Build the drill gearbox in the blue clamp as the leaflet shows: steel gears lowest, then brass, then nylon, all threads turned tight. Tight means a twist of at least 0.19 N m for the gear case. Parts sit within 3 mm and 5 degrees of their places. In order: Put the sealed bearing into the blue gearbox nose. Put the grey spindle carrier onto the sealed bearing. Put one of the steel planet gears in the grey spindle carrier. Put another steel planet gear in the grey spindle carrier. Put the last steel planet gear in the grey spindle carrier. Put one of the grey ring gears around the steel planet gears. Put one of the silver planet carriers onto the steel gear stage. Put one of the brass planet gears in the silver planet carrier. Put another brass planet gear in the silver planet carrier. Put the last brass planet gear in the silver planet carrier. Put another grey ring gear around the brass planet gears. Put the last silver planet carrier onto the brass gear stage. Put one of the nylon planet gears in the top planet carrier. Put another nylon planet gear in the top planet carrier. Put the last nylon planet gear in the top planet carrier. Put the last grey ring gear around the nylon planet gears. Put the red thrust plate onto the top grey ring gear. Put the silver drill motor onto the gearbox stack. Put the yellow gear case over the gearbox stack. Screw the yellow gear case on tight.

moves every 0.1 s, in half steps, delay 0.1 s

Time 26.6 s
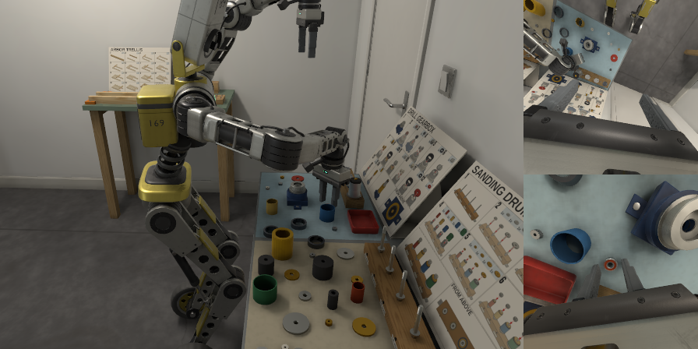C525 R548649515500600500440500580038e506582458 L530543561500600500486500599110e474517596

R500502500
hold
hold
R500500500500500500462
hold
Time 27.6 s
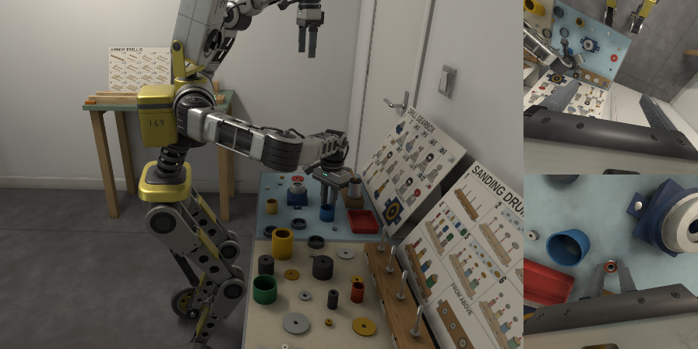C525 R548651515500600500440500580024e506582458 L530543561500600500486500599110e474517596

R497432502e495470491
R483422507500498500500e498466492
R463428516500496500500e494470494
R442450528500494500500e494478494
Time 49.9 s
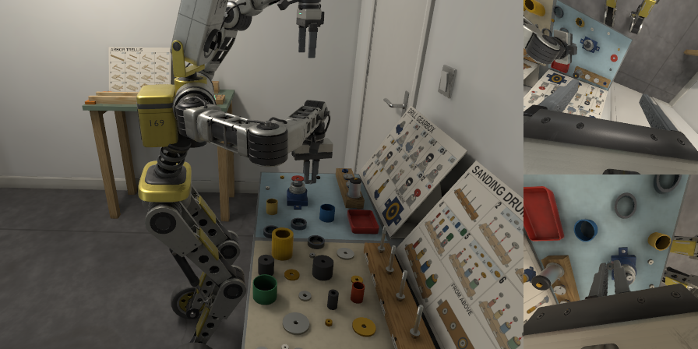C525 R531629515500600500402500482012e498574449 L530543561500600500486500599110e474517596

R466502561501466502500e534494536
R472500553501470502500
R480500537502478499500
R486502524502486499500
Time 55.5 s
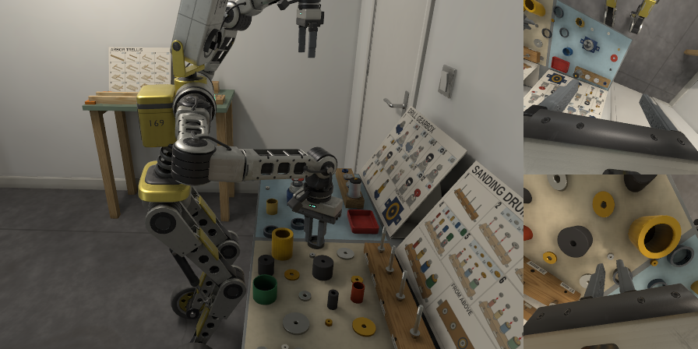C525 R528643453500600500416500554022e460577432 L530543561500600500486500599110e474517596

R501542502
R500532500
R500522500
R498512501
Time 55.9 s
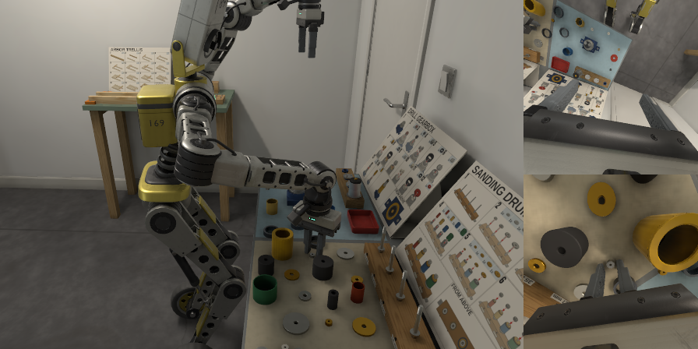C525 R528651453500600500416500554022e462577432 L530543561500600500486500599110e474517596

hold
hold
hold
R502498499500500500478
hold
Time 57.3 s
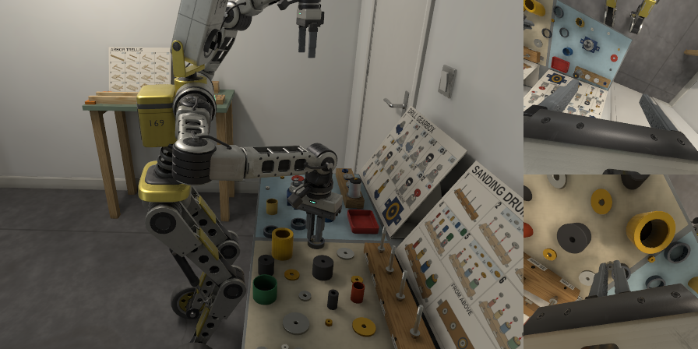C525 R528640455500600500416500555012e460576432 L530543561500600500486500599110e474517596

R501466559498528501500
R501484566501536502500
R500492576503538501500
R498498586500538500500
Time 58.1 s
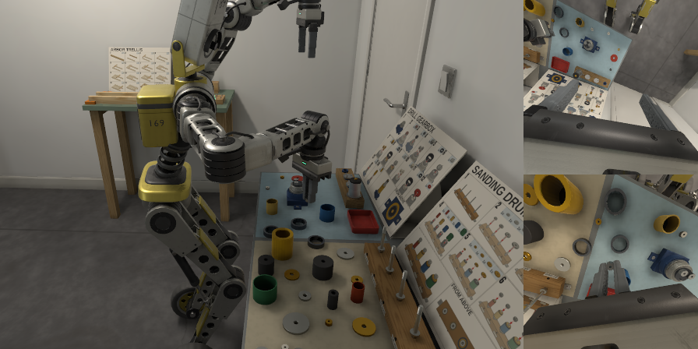C525 R528629487500600499451501587012e477578436 L530543561500600500486500599110e474517596

R499500591500538500500
R499502591501538502500
R500502592503538501500
R500502585502536499500
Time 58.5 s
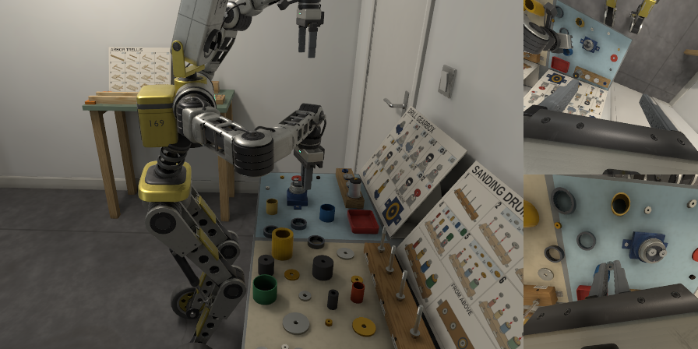C525 R528629507500600499478501598012e492578444 L530543561500600500486500599110e474517596

R500502573500532500500
R499502556500526500500
R500500537500516500500
R500500521502508499500
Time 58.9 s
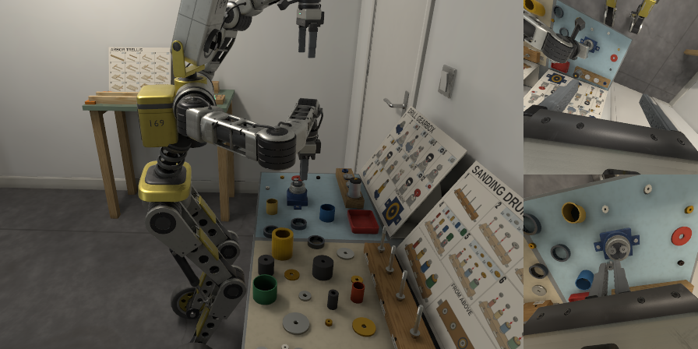C525 R528630523500600500501501600012e504579455 L530543561500600500486500599110e474517596

R499500510502504499500
R499500505
R499500503500502500500
hold
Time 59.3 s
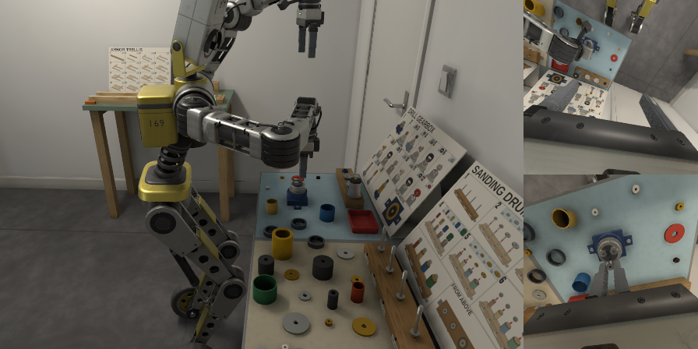C525 R528630526500600500506500600012e506579457 L530543561500600500486500599110e474517596

hold
R502514499
R502524499
R499522498
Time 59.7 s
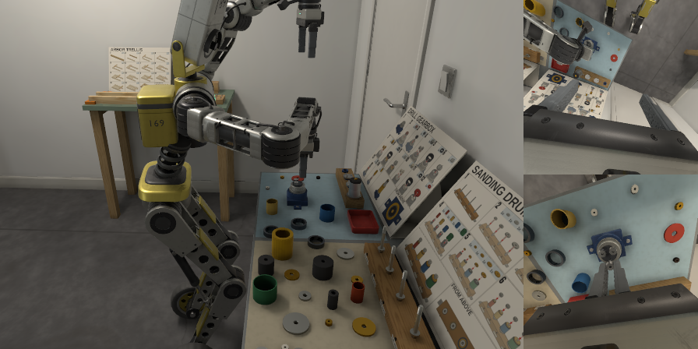C525 R528630526500600500506500600012e506579457 L530543561500600500486500599110e474517596

R500514500
R500512500
R500512500
R500508500
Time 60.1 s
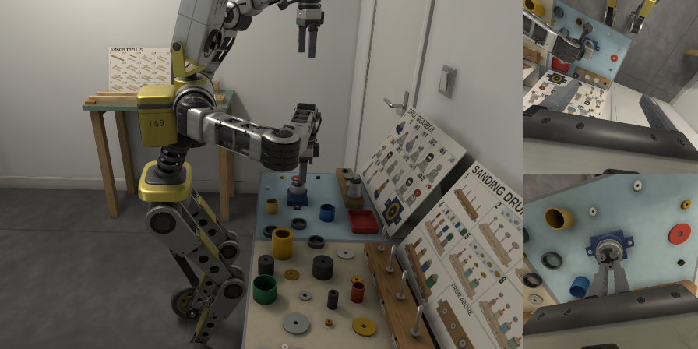C525 R528635526500600500506500600012e505581457 L530543561500600500486500599110e474517596

hold
hold
R500500500500500500540
R500500500500500500540
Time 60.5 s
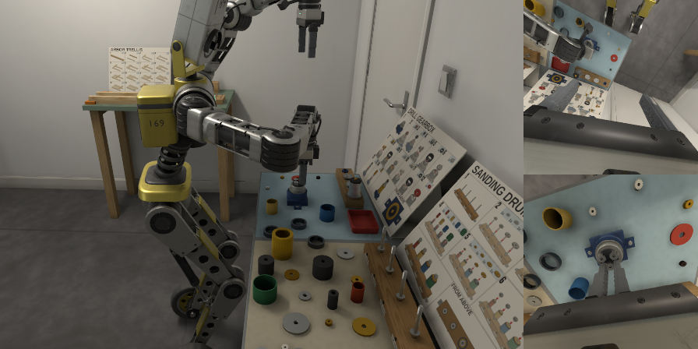C525 R528636526500600500506500600012e505581457 L530543561500600500486500599110e474517596

R500500500500500500540
R500500500500500500510
R500498500
R500484500
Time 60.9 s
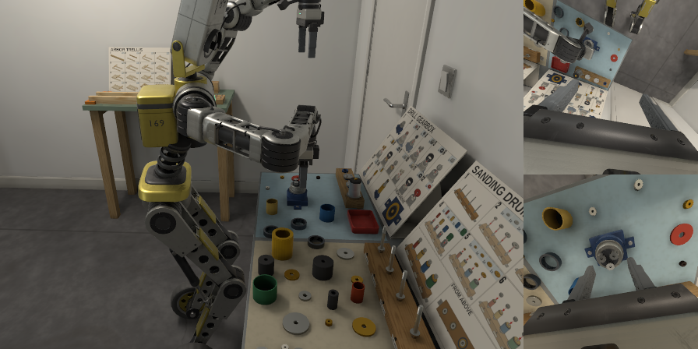C525 R528636526500600500506500600058e505581457 L530543561500600500486500599110e474517596

R500472496500498500500e499480498
R496472477500490500500
R492480454500482500500
R489488433500472500500
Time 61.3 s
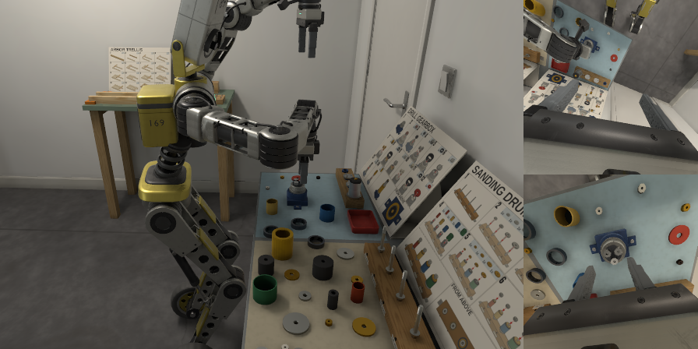C525 R528631524500600500503500600058e504578455 L530543561500600500486500599110e474517596

R488496419500466500500
R486500411500464500500
R486502411498462501500
R487504417498462501500
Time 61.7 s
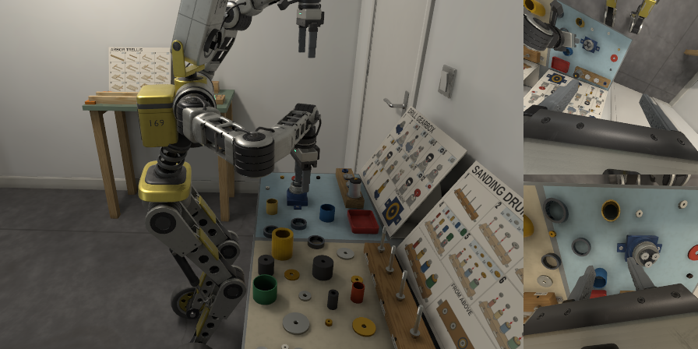C525 R525630507501600501480500598058e491578443 L530543561500600500486500599110e474517596

R488510426500464500500
R492528442500474500500
R495542459498486501500
R497540479498494501500
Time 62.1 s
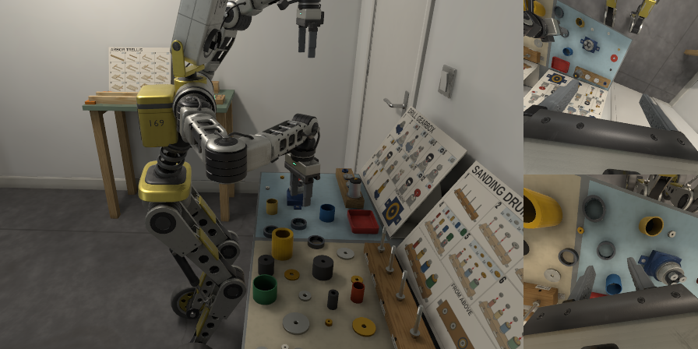C525 R522633492500600501457500590058e476578436 L530542561500600500486500599110e474517596

R498530492
R499518498
R500510500
hold
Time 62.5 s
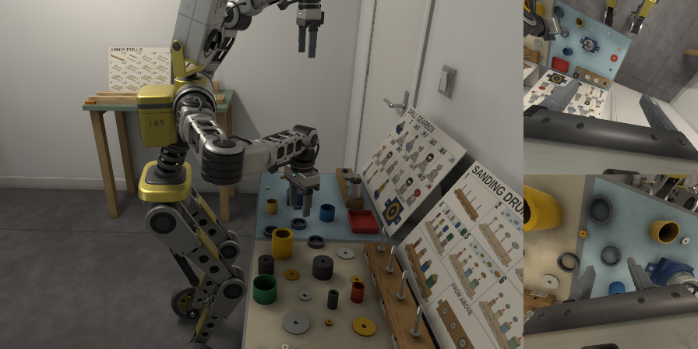C525 R522640489500600500454500589058e474579435 L530543561500600500486500599110e474517596

R500502500
hold
hold
R500520500
R500540500
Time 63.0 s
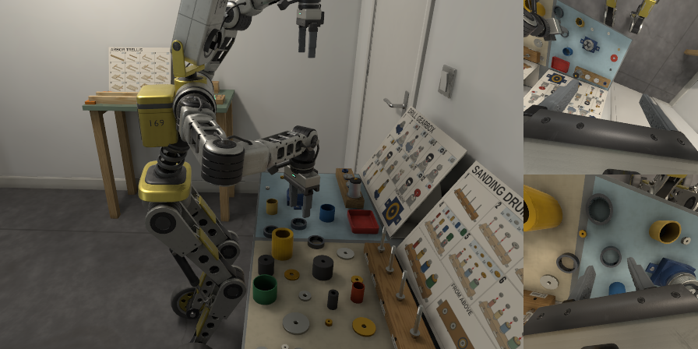C525 R522640489500600500454500589058e474579435 L530543561500600500486500599110e474517596

R501546502
R503538501
R500530500
R500522500
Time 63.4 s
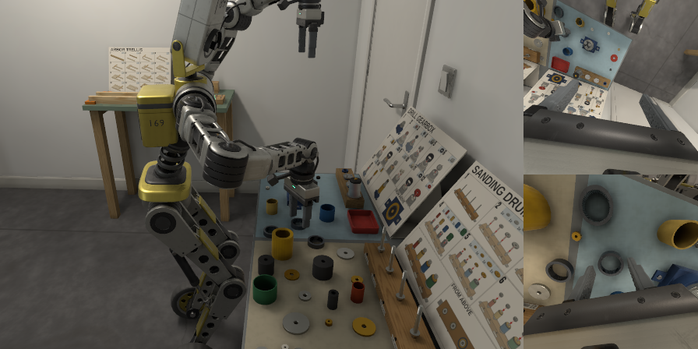C525 R522649489500600500454500589058e475581436 L530543561500600500486500599110e474517596

hold
R500504500
hold
hold
R500498500500500500460
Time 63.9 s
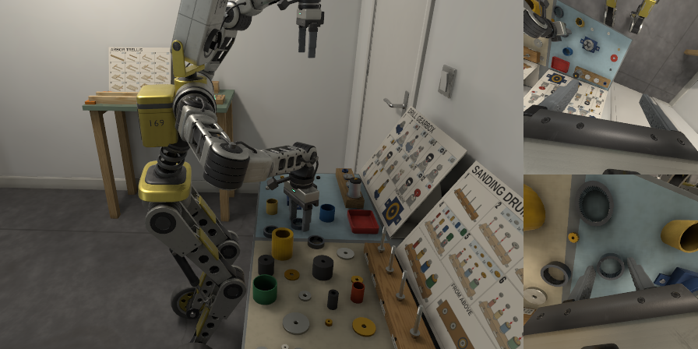C525 R522652489500600500454500589058e476581436 L530543561500600500486500599110e474517596

R500498500500500500460
R500500500500500500460
R500500500500500500490
R500498500500500500490
R500484500500500500490
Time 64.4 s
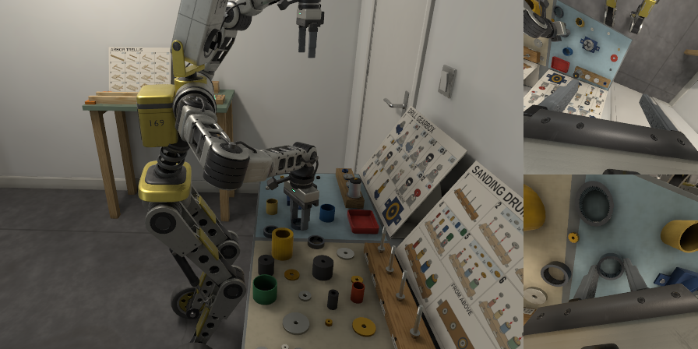C525 R522652489500600500454500589045e476581436 L530543561500600500486500599110e474517596

R500466500
R499442503
R500422509
R502416529
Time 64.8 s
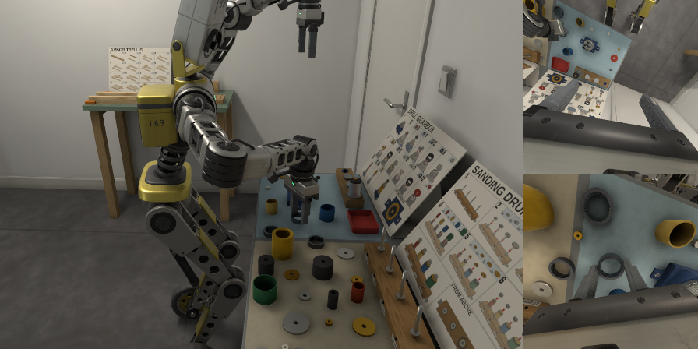C525 R522647489500600500454500589045e475580435 L530543561500600500486500599110e474517596

R504424551e542484517 Le499500498
R505454573
R506484591500502500500
R506500600
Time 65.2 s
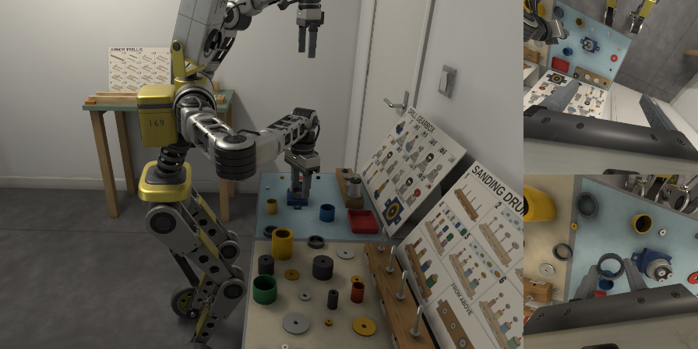C525 R523630497500600500454500589045e483577439 L530543561500600500486500599110e474517596

R507502597
R504504583
R502504564
R503502542
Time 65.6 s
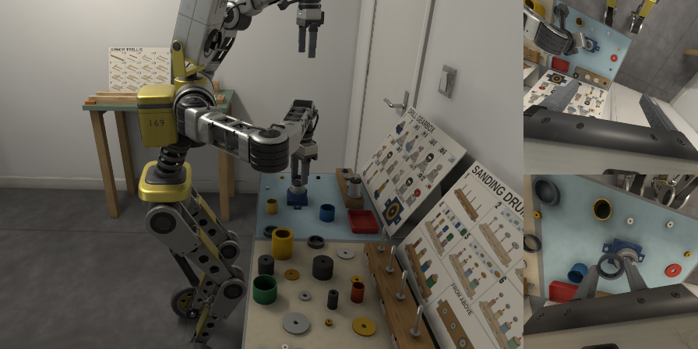C525 R524630519500600500455500589045e500579451 L530543561500600500486500599110e474517596

R503500526
R502500515
R500500509
hold
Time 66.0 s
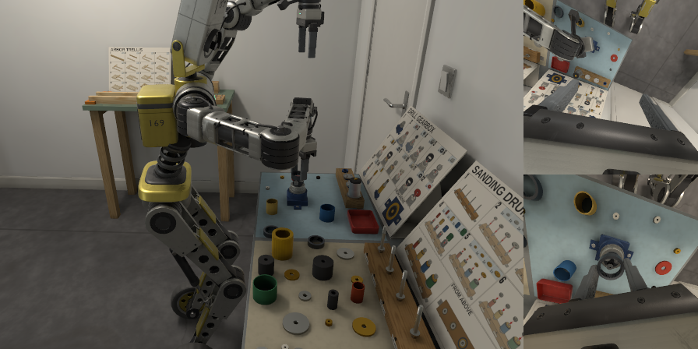C525 R525630525500600500455500589045e505579456 L530543561500600500486500599110e474517596

hold
hold
R499510498
R497520499e498498497
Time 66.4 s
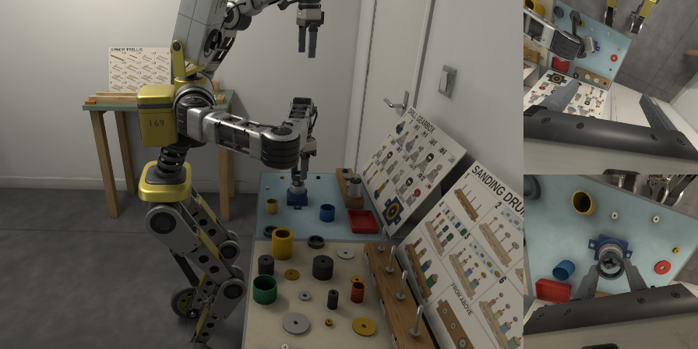C525 R525630526500600500455500589045e505579457 L530543561500600500486500599110e474517596

R497520499e498498497
R500514500e499502498
R500516500e499508498
R500518500e499508498
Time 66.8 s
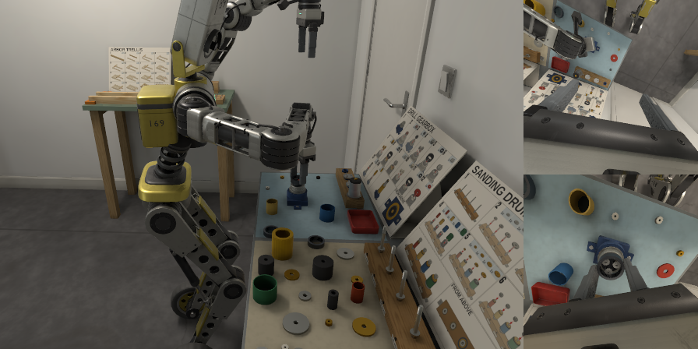C525 R524634526500600500455500589045e505579456 L530543561500600500486500599110e474517596

R500512500e499504498
Re499502498
hold
hold
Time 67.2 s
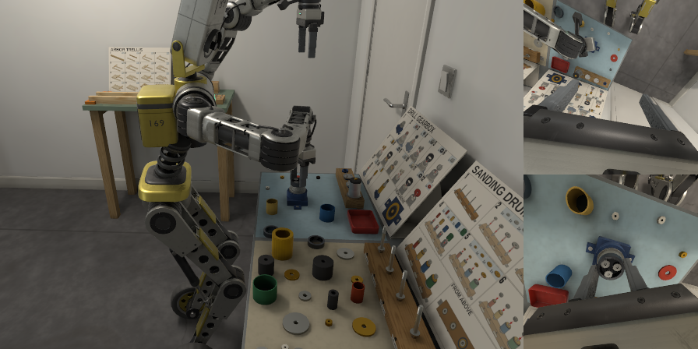C525 R524636526500600500455500589045e505581456 L530543561500600500486500599110e474517596

R500502500500502500510
hold
R500500500500500500500
hold
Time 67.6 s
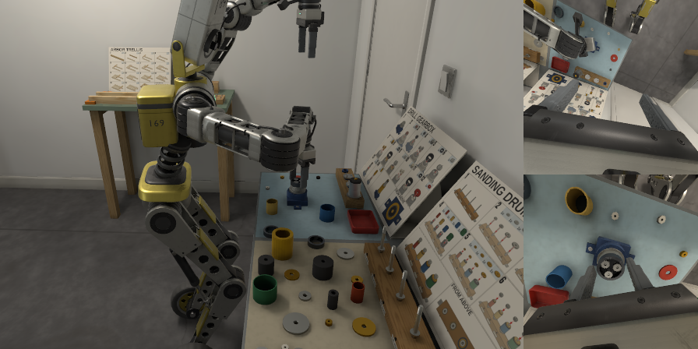C525 R524637526500600500456500590055e505581456 L530543561500600500486500599110e474517596

R500496500
R500480500
R505464501
R527464515500506500500
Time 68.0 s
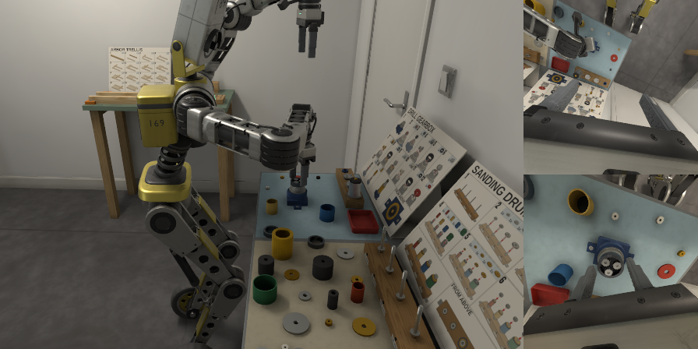C525 R524634526500600500456500590055e505580456 L530543561500600500486500599110e474517596

R551476529500514500500
R571490540500522500500
R580496544500528500500
R584498547500528500500
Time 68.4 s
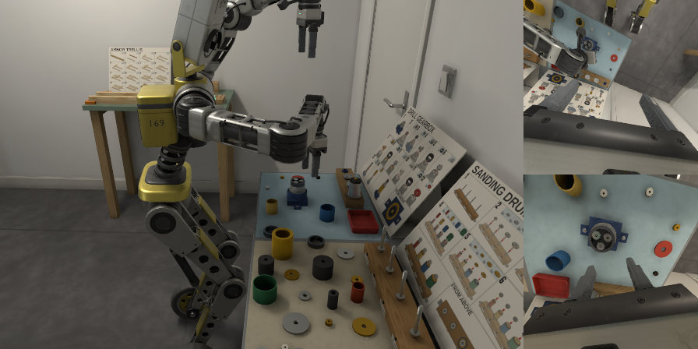C525 R536629532500600500467500594055e510578463 L530543561500600500486500599110e474517596

R587500547499528498500
R588500549501528497500
R588502549501528497500e529492575
R581504546501530497500
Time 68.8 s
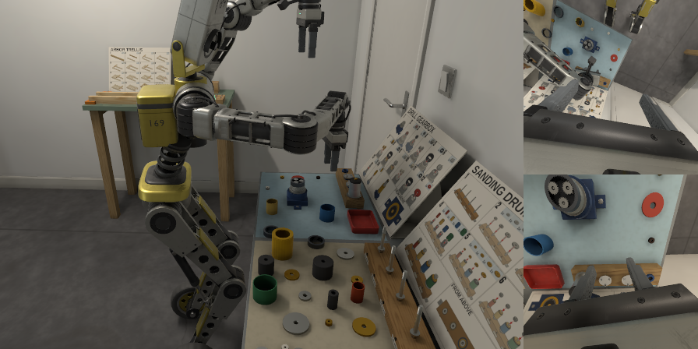C525 R554629543499600500487500599055e518579478 L530543561500600500486500599110e474517596

R573508539499530498500
R556518530500520500500
R542526522
R525528511501502497500
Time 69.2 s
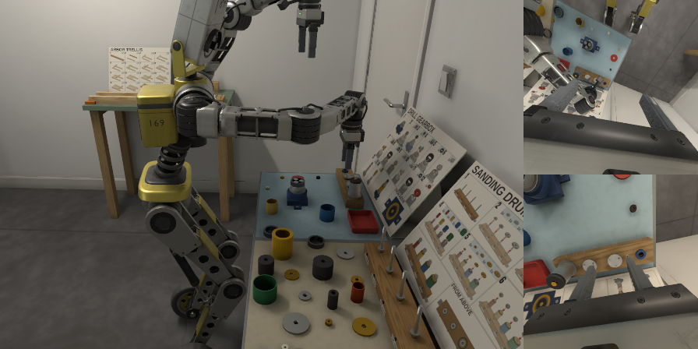C525 R567631550499600500504500600055e523578494 L530543561500600500486500599110e474517596

R510522506
R503514501
R501508502
R500504500
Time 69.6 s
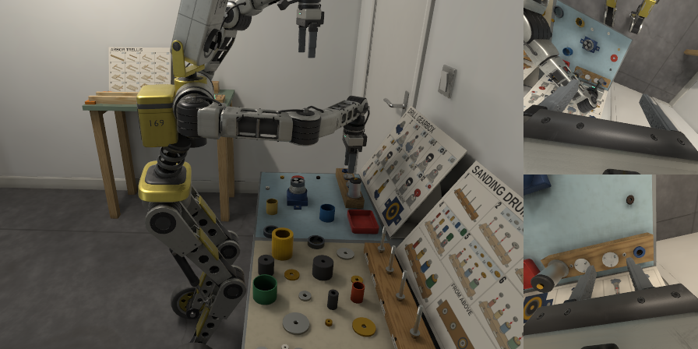C525 R571636551500600500505500600055e523580497 L530543561500600500486500599110e474517596

hold
hold
hold
R500518500500500500490
R499534498
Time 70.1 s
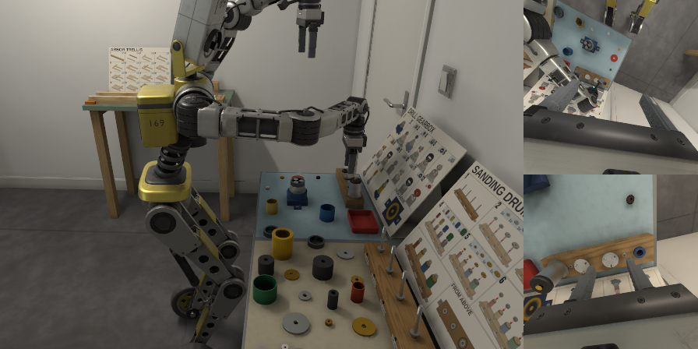C525 R571636551500600500505500600054e523581497 L530543561500600500486500599110e474517596

R499534498
R500524500
hold
R500504500
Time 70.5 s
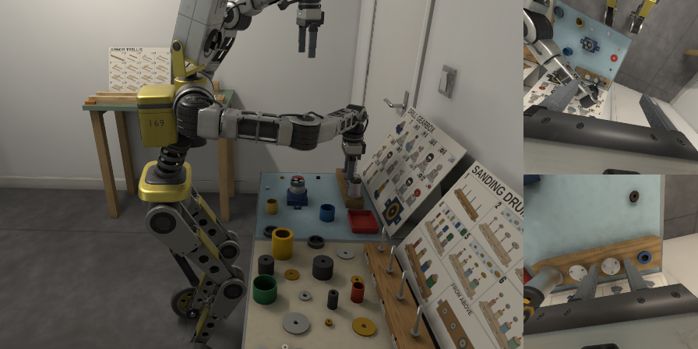C525 R570643551500600500505500600045e523584497 L530543561500600500486500599110e474517596

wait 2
R500500500500500500460
R500500500500500500460
R500500500500500500460
R500500500500500500490
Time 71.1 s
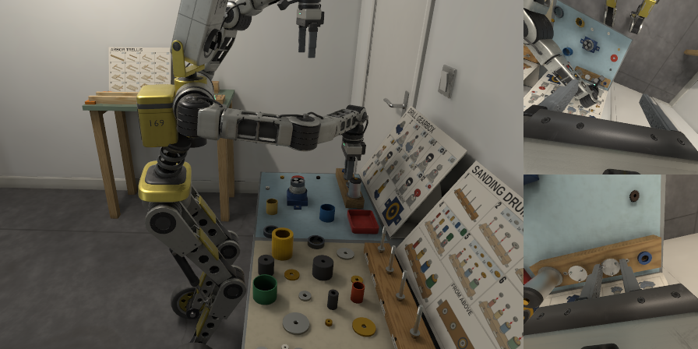C525 R571643551500600500505500600032e523584497 L530543561500600500486500599110e474517596

R500490500500500500490
R500474500500500500490
R493450495
R478428490e500458472
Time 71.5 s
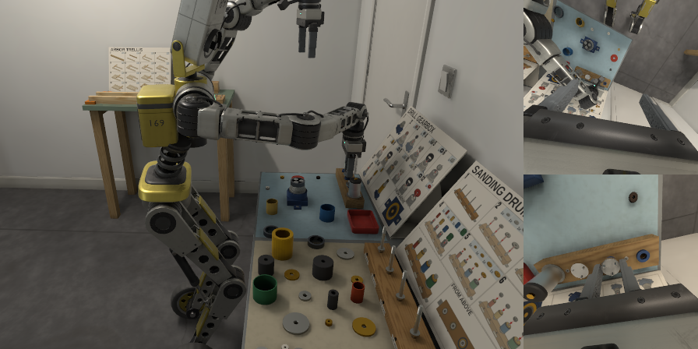C525 R570639551500600500505500600031e523583497 L530543561500600500486500599110e474517596

R454430476 Le501500502
R426454459
R409478448
R402496445
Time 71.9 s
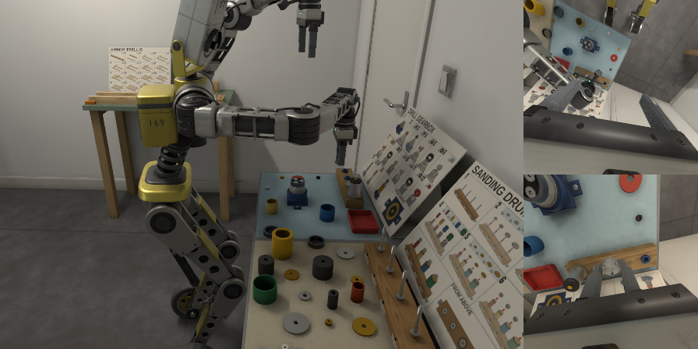C525 R559627545501600500505500600031e521576486 L530543561500600500486500599110e474517596

R399502445
R399504445
R407504449
R417504455
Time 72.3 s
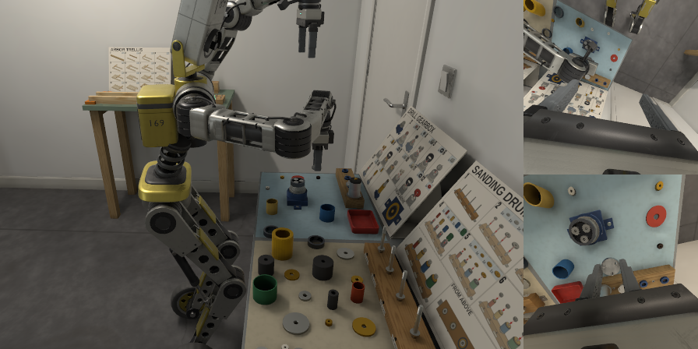C525 R540627535501600500505500600031e513577467 L530543561500600500486500599110e474517596

R436504465
R458504478
R475504489
R487502494
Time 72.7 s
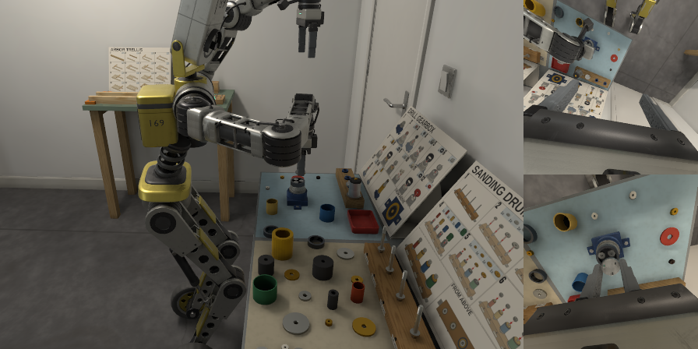C525 R526628527501600500505500600031e506578458 L530542561500600500486500599110e474517596

R494500497
hold
hold
hold
R502512499
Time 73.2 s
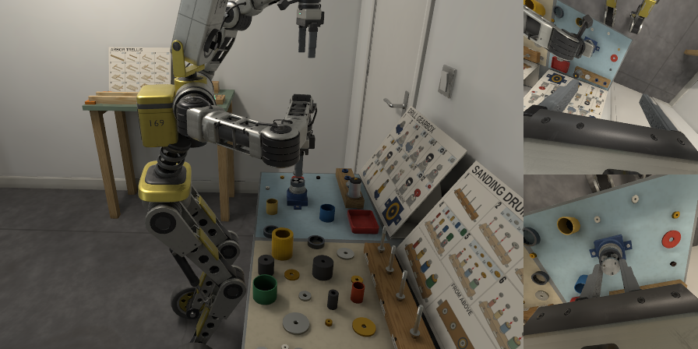C525 R524628526500600500505500600031e505578457 L530543561500600500486500599110e474517596

R501524497
R499522498
R499514498
R500512500
